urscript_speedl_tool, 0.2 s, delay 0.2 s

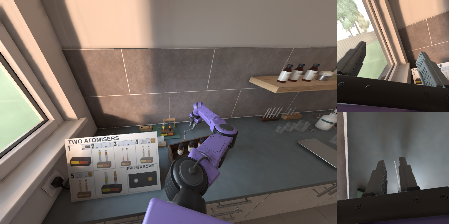R 205 615 729, -7 98 18, 55 19 -81, 25. L -321 55 -150, -29 -23 93, 78 50 37, 94. Base. Head -75 33. Camera 648, 0 54 84, 100 0 0

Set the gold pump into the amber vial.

speedl(in_tool([-0.155, -0.001, -0.054, -0.29, 0.88, -0.05]), a=5) # right
rq_move(186) # right
speedl(in_tool([0.000, 0.000, 0.000, 0.00, 0.00, 0.00]), a=5) # left
rq_move(0) # left
set_base([0.000, 0.000, 0.00])
set_head([0.00, 0.00])
